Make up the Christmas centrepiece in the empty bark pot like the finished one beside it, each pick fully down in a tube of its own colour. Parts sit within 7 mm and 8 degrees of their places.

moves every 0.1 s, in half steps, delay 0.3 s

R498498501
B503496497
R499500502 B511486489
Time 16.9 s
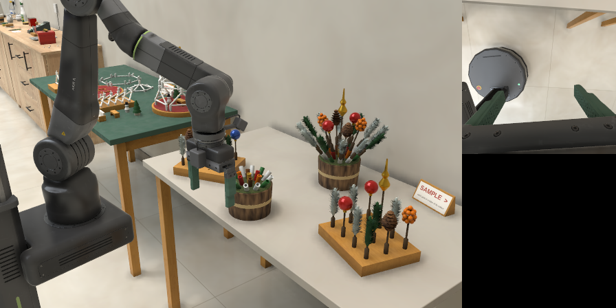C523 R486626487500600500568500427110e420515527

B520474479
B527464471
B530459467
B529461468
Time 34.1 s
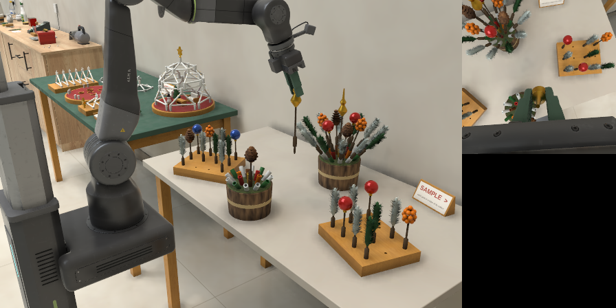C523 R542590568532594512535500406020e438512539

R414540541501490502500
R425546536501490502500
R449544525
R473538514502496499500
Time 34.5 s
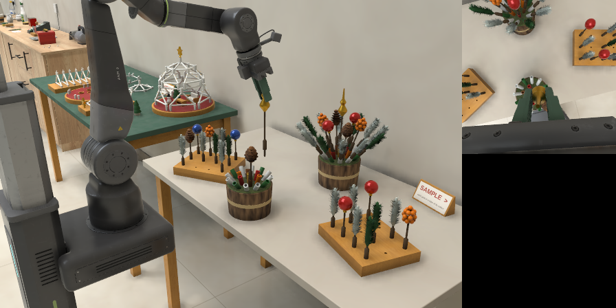C523 R519598579531594514544499410020e423510533

R489522505
hold
hold
hold
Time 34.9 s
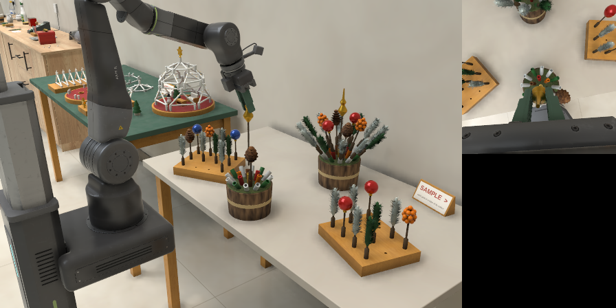C523 R511606583531594516547500412020e421509533

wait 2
R501500498
hold
R500500500
hold
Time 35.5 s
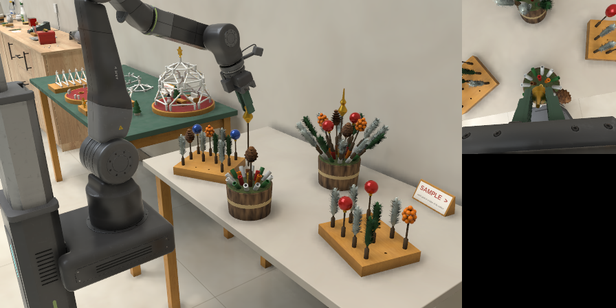C523 R511606583531594516547500412020e421509533

hold
R499518498
R499536498498500501500
R500538500
R500534500
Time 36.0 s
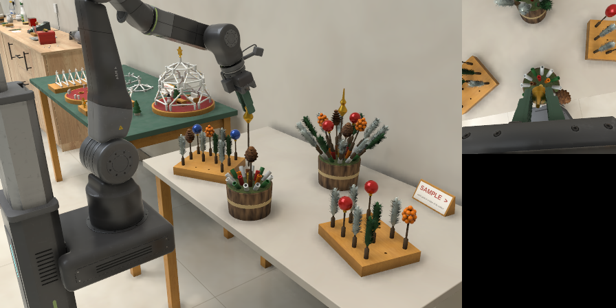C523 R511606583531594516547500412020e421509533

R500534500
R498536501
R498526499
R499512498
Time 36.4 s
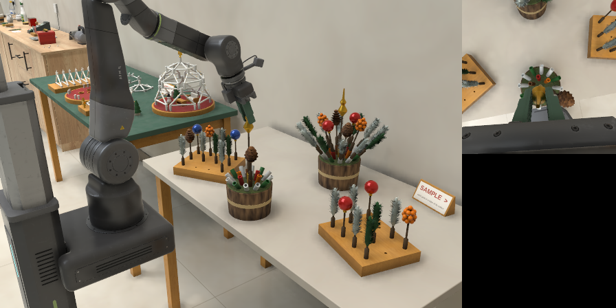C523 R511614583530594516547499412020e425510536

hold
hold
R500506500501500502520
hold
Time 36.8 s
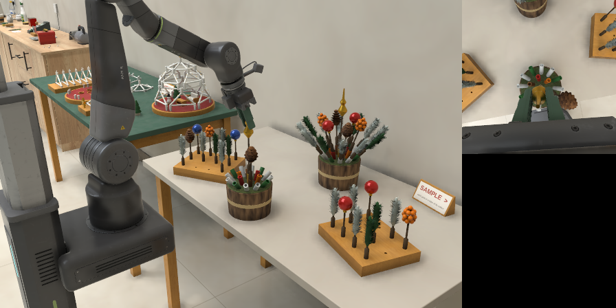C523 R511618583531594516547499412020e427510538

hold
hold
hold
hold
hold
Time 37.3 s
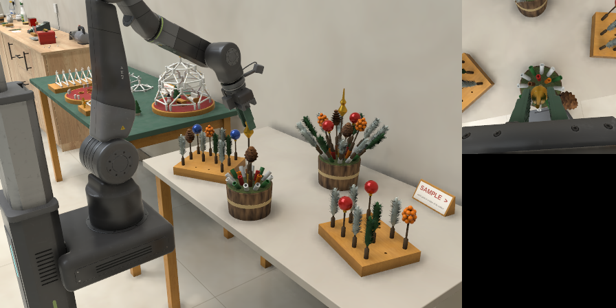C523 R511619583530594516547500412040e428510538

hold
R498472501
R503446497
R528440488500504500500
R558452479499510502512
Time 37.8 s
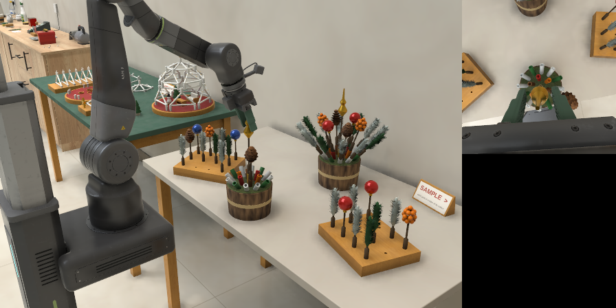C523 R511619583530594516547500412040e428510538

R582480472499512504500
R592506465499512504500
R594522465499514504500
R592528465497516505500
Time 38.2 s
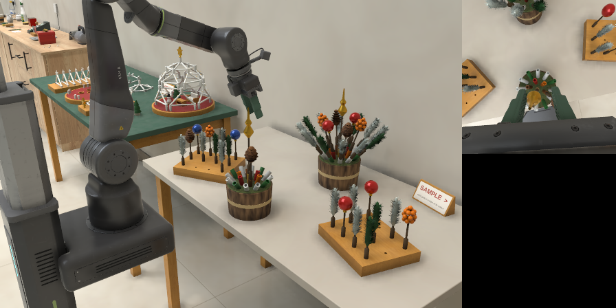C523 R518607580530594515544500410040e426510536

R590530466497516503500
R588532466499518502500
R588534466499518504500
R586538467499516504500
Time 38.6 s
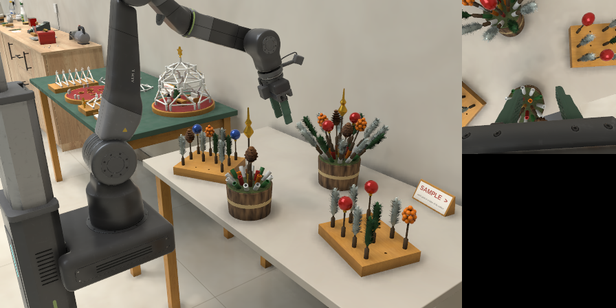C523 R541612572527596510533501406052e448515545

R586540467499516504500
R584540467499518504500
R582542468499518504500
R582544468499516504500
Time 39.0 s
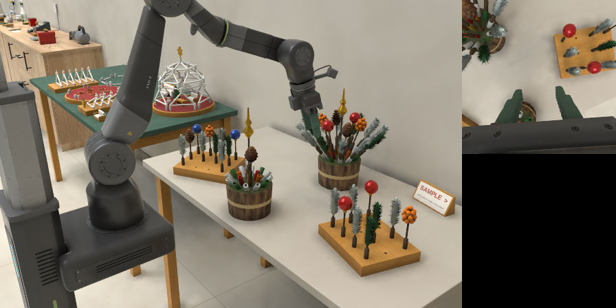C523 R559619565524597506522501402052e463521547

R580548469497516503500
R577552470499514502500
R571554473499512502500
R562554476499510502500
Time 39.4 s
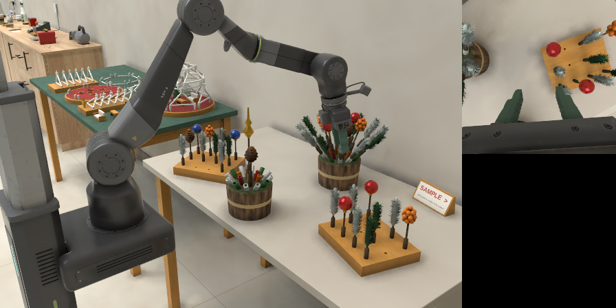C523 R578629558520598503509501400052e482533549

R539548485500508500500
R519538493500504500500
R506518498
hold
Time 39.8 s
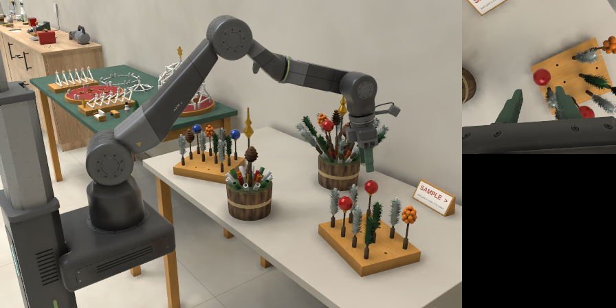C523 R595642552517598500499500400052e499548549

hold
hold
hold
hold
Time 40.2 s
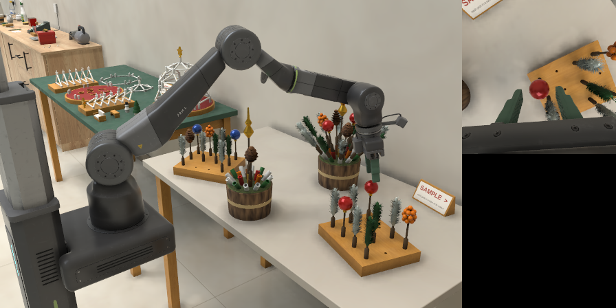C523 R598647551517599499497500400052e502553549

R496496501500502500500
R494496502
hold
hold
hold
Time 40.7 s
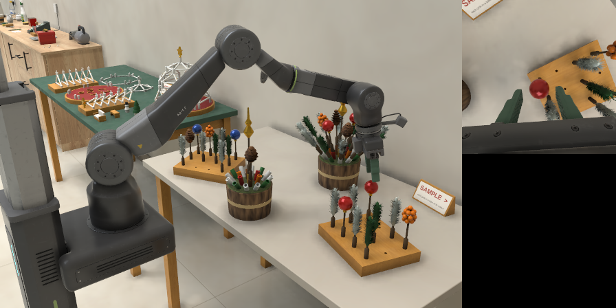C523 R598647551517599499496500400052e502552549

R498524501
R498548501499498498500
R498550501
R498538501500500500486
R498522501
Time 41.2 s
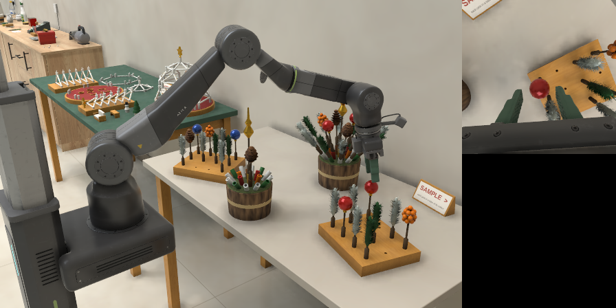C523 R597651551517599499496500400052e503554549

R498510499
R496502499
hold
hold
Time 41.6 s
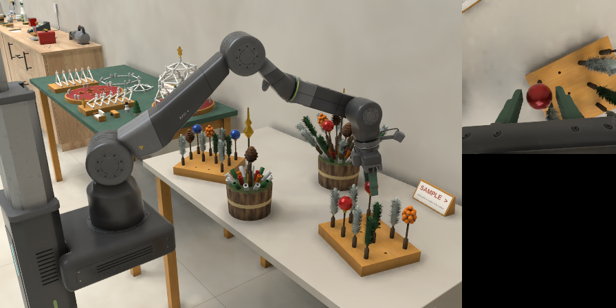C523 R598658551517599499497500400052e505557550

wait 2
R498474501500500500497
R494444502
R481422512498500501500
R464418525497500503500
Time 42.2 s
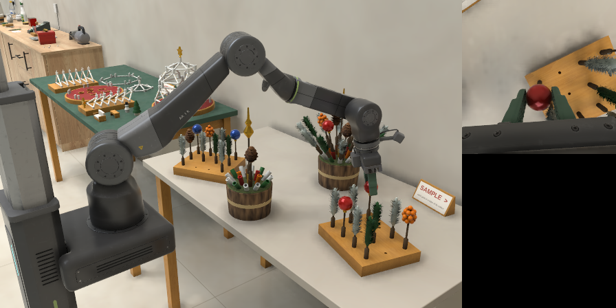C523 R597658551517598499497500400039e505557550

R444426537495500506500
R431438543494500508500
R423446549494500508500
R421452550494500508500
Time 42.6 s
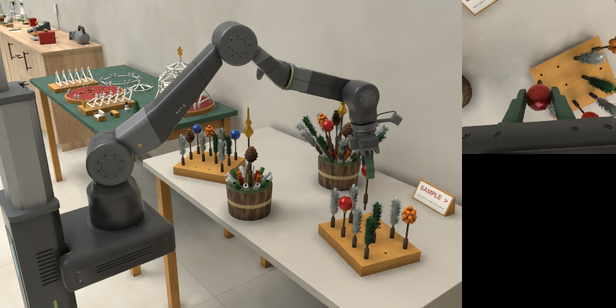C523 R594644554516599498497499400039e499549550

R419458550495500510500
R417462551495500510500
R415466552495500510500
R414468554495500510500
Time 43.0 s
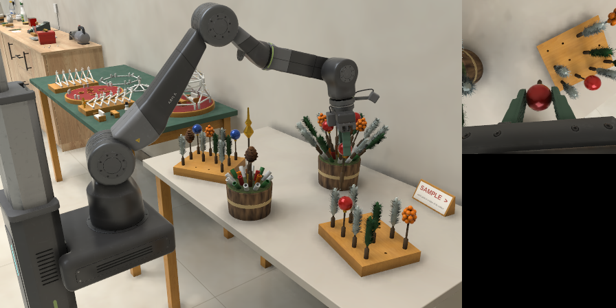C523 R575630566510599493497494400039e484536556

R414472554495500510500
R413474552495500510500
R412480550495500510500
R412486548495500510500
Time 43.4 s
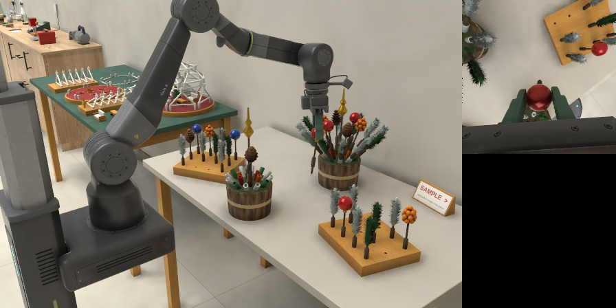C523 R559624576504599489498490401039e475530559

R413494544496502507500
R419504536495502506500
R440518523497500505500
R465524510
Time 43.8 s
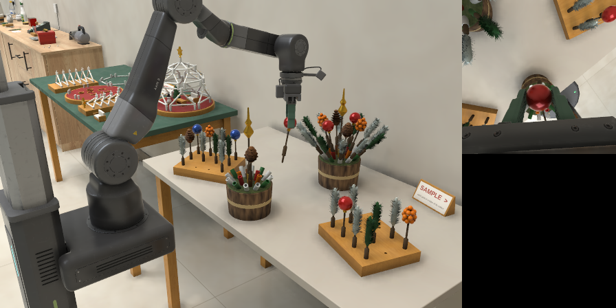C523 R540620587497599485499485401039e464525562

R484516501
R494504500501500502500
hold
hold
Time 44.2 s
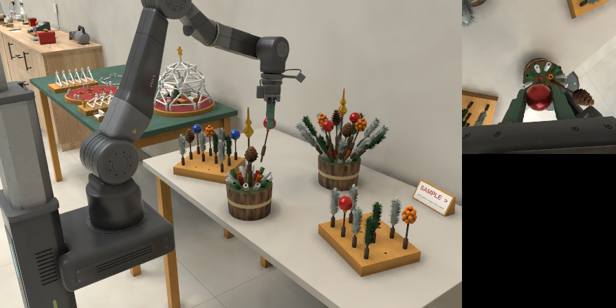C523 R526623593494598482499482402039e458523564

R499498498
hold
R499498496
hold
hold
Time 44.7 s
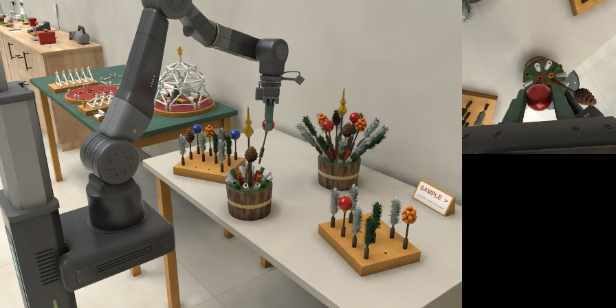C523 R526624593493598483499482402039e458523564

R499500498
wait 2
R495514497
R492530494
R491534492502500499500
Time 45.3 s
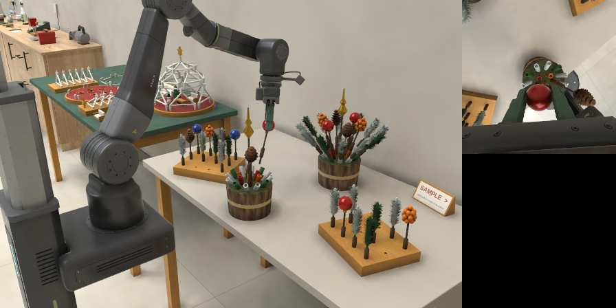C523 R526624593493598483499482402039e458523564

R492532494
R490532493
R490532493
R492522494
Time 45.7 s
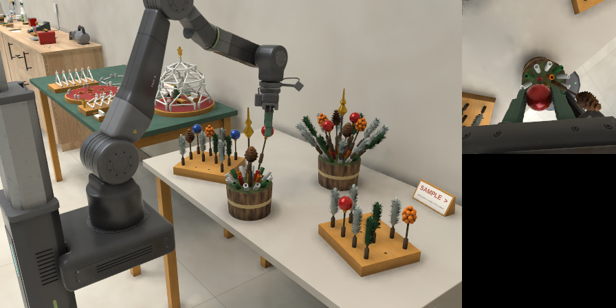C523 R525629592493598483499483401039e459524564

R495510497
hold
hold
R497504497498500501514
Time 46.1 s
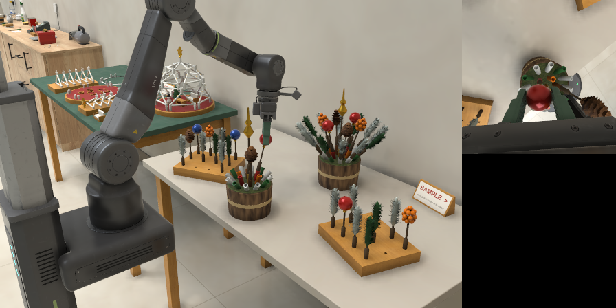C523 R524635591493598483499483401039e460524565

hold
hold
hold
hold
hold
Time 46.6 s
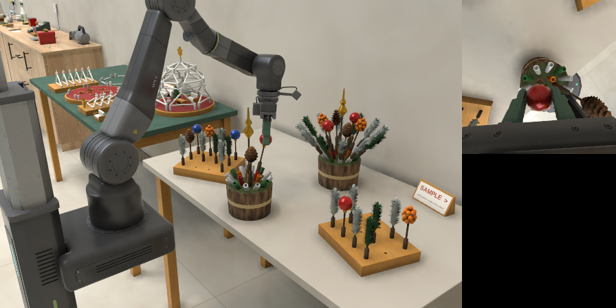C523 R524635591493598483499483402039e460525566

hold
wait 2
R506472505
R516444506
R538438487501504498500
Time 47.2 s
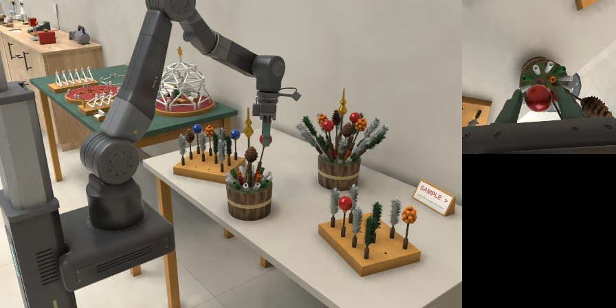C523 R523636591493598483499483402053e460525566

R560448462503508495497
R575466441503510495500
R580484431502512493500
R579496427502512493500
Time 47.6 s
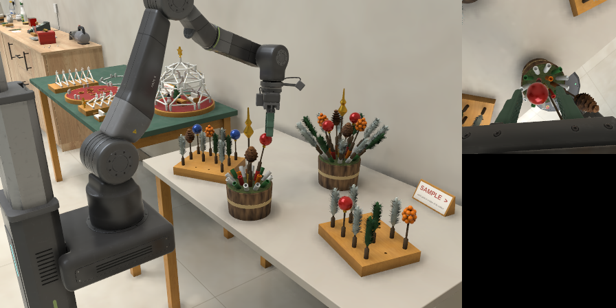C523 R530625589494598484496483401053e461524562

R576502424502514493500
R576506424502514491500
R576510424501514489500
R574512425502514491500
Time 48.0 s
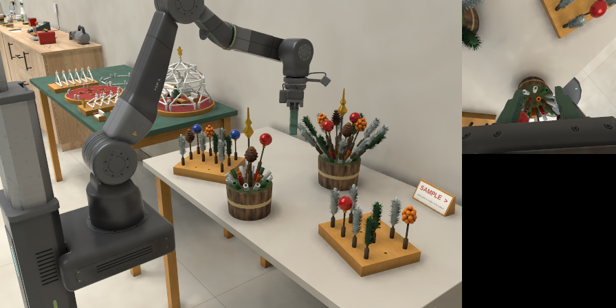C523 R546622576496599486488486402050e468526558

R574512425502514491500
R574514425502516491500
R574516425504516491500
R574518425503516489500
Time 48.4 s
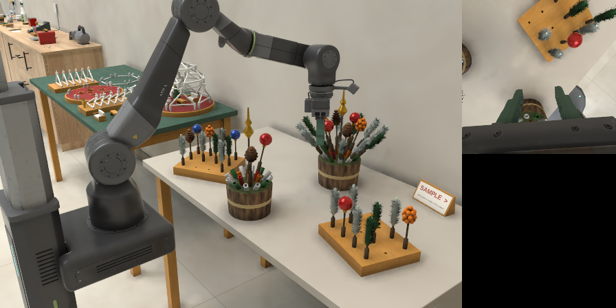C523 R565625557501599488475489404050e481532551

R572520425501514489500
R571522428502514491500
R571524428502514491500
R570526426502512491500
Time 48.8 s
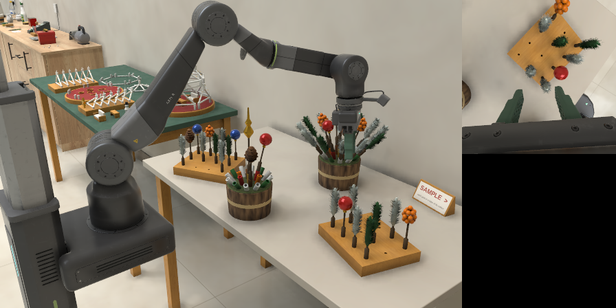C523 R580628542506599490464493407050e490538546

R571530428502512491500
R566536431502512493500
R558540440500510494500
R538540458500506494500
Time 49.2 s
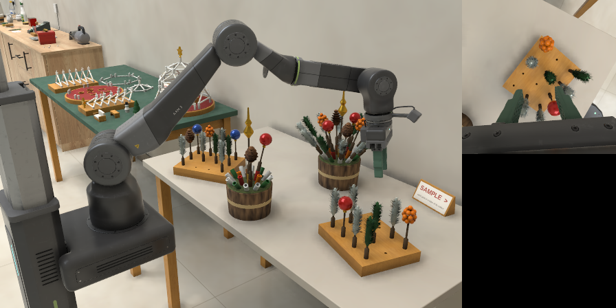C523 R597634526511599490454496411050e502550539

R519534478501504496500
R506516492
R499504498
hold
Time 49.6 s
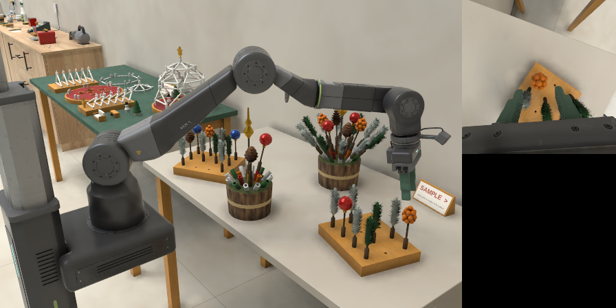C523 R610643513514599491448499415050e512564532

hold
hold
hold
R497498503
hold
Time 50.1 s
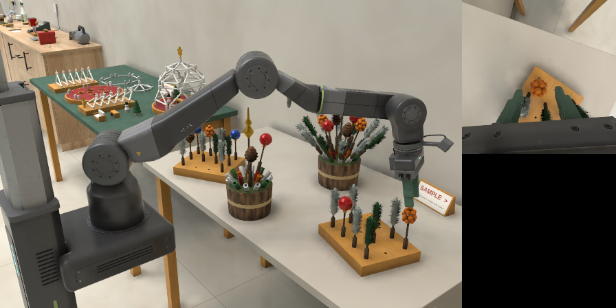C523 R611646511515598491447500415050e513566532

R497496503
hold
hold
hold
R498528501
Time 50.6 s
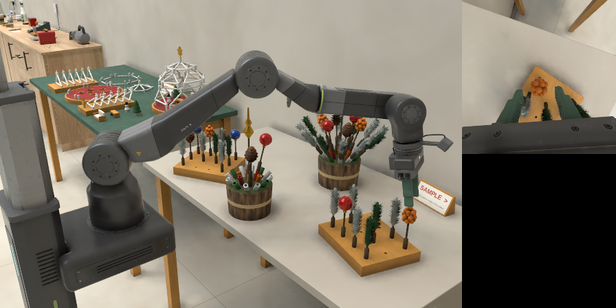C523 R611646512515598491447500415050e513566532

R498556501
R498560501
R498544501500500500484
R496526501
R496512499
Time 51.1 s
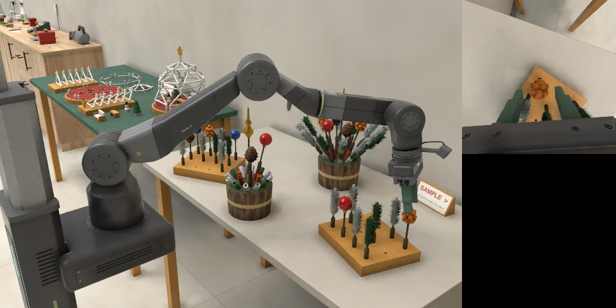C523 R611654512515598491447500415050e515570532

hold
hold
R498498501
hold
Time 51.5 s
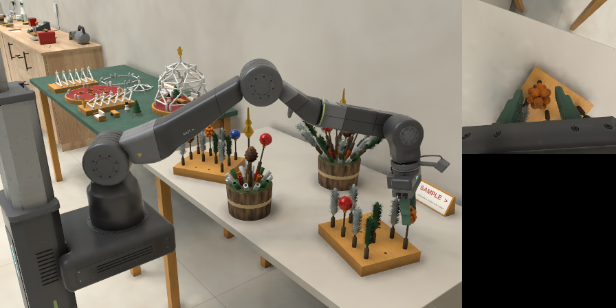C523 R611659512515598491447500415047e516571532

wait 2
R498470501
R496438501
R494410502502496501500
R493396504503492503500
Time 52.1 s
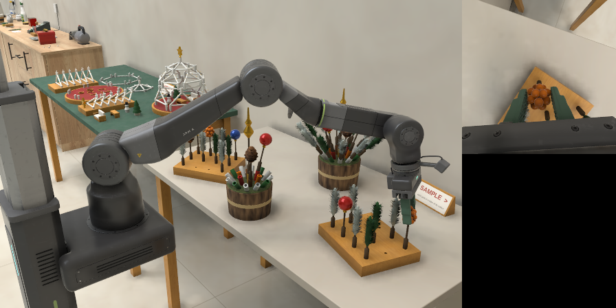C523 R611659512514599491447500415037e516571532

R488392508503492503500
R479392514503492503500
R467396524504490505500
R455404532504488505500
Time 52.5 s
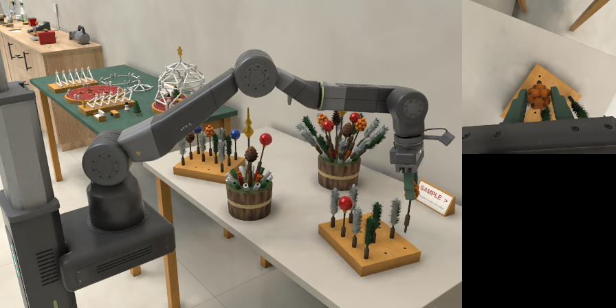C523 R610639512513599493450500413037e513565532

R441418542506488505500
R431430549506488507500
R420446556504486507500
R416462562504486507500
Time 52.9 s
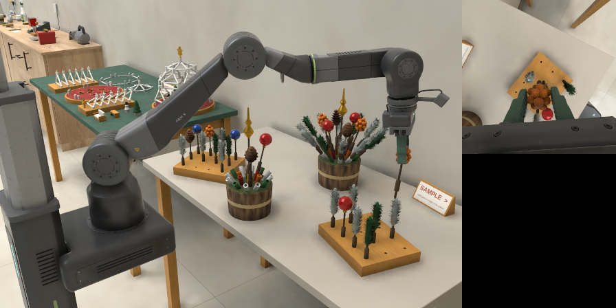C523 R602617518511599497457501410037e506554533

R412474565506486507500
R411486565506486507500
R409496566506486507500
R409502568506486507500
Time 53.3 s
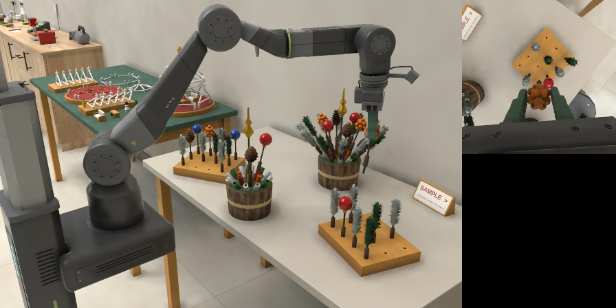C523 R585607531506600501467503406037e491539537

R411508567506486507500
R411514565506486507500
R412520565506486507500
R412524565504486507500
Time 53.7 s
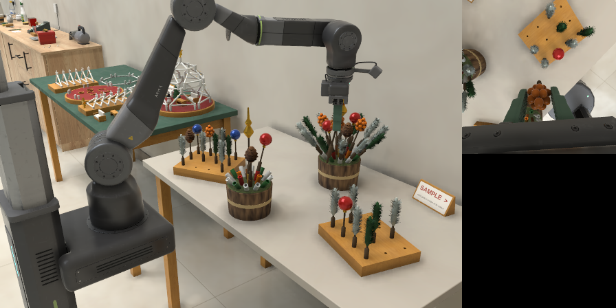C523 R565607546501600506477506403037e476527541

R414530564504488507500
R416534562506490505500
R420538556503490503500
R429542550503492503500
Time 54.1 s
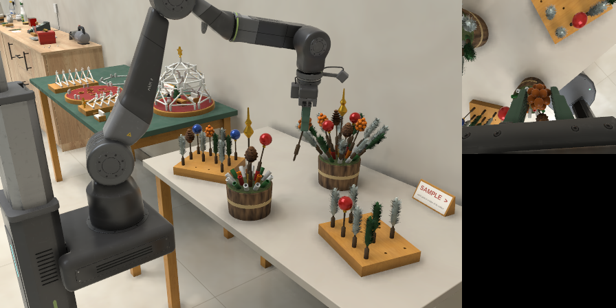C523 R546612560495599509488509401037e464521544

R448542536503494503500
R468534520
R486518508502498501500
hold
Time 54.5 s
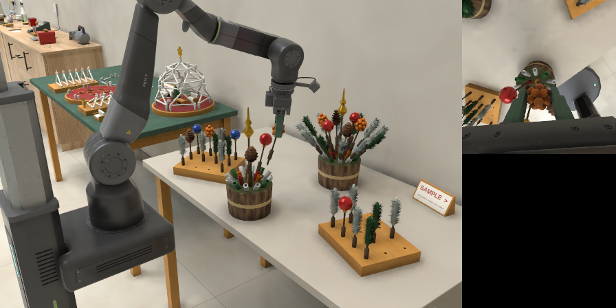C523 R530621572492599511494511401037e456518547

hold
hold
hold
hold
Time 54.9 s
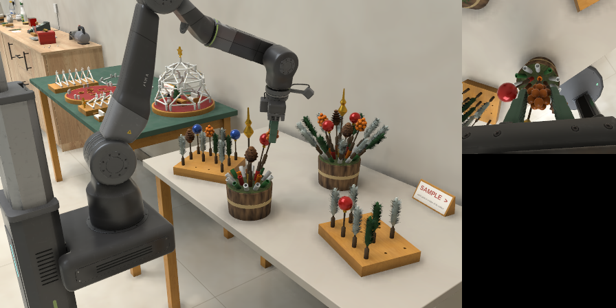C523 R527625574491599512495512401037e456518548

R499500498
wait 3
R492516502498500501500
R489532505
R489536505
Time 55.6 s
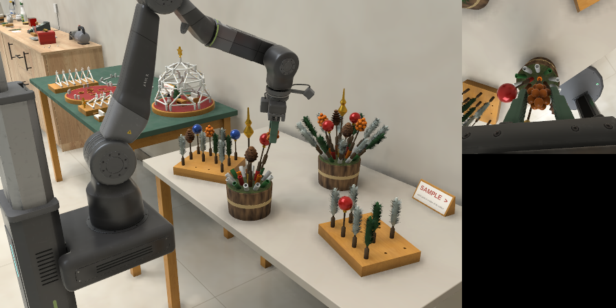C523 R527625574491599512495512401037e456518548

R490532503
R488532503
R487532504
R490524503
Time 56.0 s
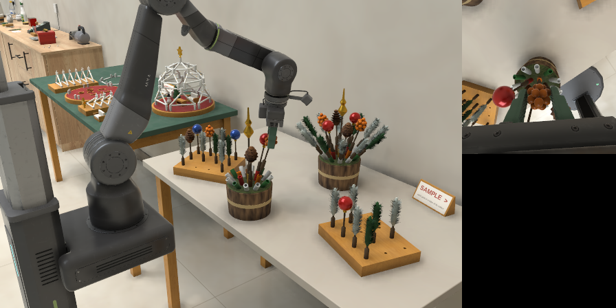C523 R526631575490599511495511401037e458519550

hold
hold
R496506501498500501515
hold
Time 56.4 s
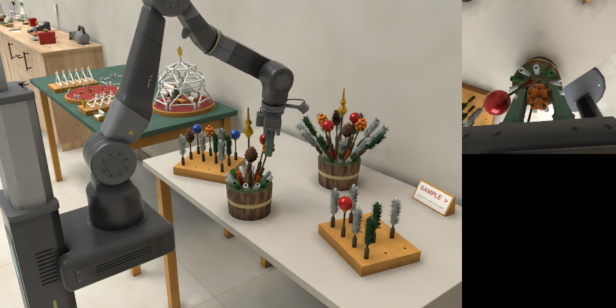C523 R524636575491599512495511401037e459520551

R496506501500500500500
hold
hold
hold
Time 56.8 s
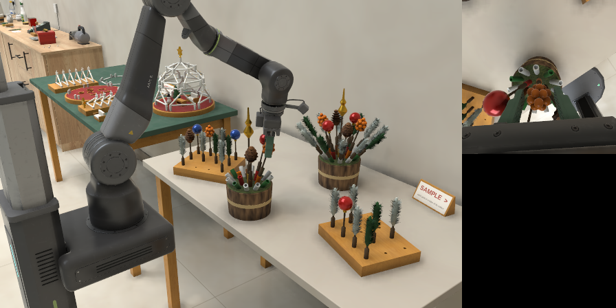C523 R524637576491599511495510401052e460520551

R505470494
R516444489
R535436471498504499500
R555444451498508499500
R567468437497508497500
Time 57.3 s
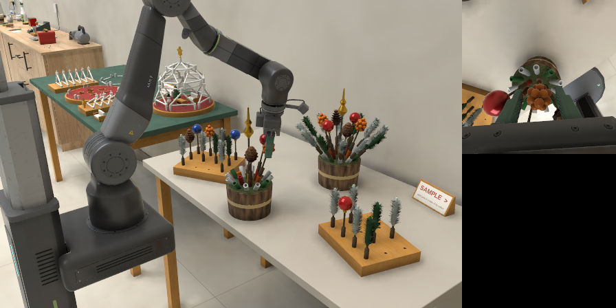C523 R525635575491599511495511401052e459520551

R573494427495510497500
R574512425493512498500
R574520425493512496500
R572526425494512493500
